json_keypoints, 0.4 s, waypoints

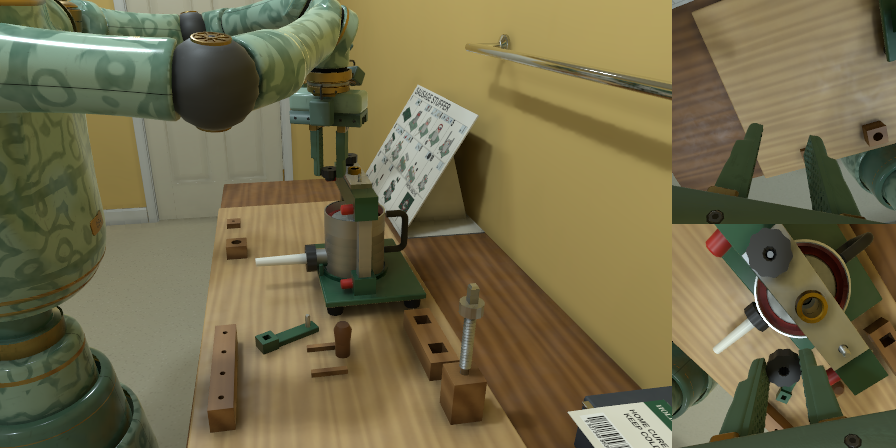R 524 -26 237, 0 1 -100, 90 -43 0, 26. L 524 298 265, 0 0 -100, -52 -85 0, 36. Base. Camera 412 -822 485, 14 91 -39, 99 -15 -1
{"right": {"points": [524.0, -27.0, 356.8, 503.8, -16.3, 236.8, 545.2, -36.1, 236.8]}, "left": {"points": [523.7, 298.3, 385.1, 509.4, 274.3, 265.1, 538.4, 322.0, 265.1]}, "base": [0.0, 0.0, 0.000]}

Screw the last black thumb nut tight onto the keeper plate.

{"right": {"points": [561.9, -46.6, 384.9, 555.5, -41.0, 264.8, 572.9, -51.7, 265.1]}, "left": {"points": [523.7, 298.5, 385.1, 509.4, 274.4, 265.2, 538.4, 322.1, 265.1]}, "base": [-0.1, 0.0, 0.000]}
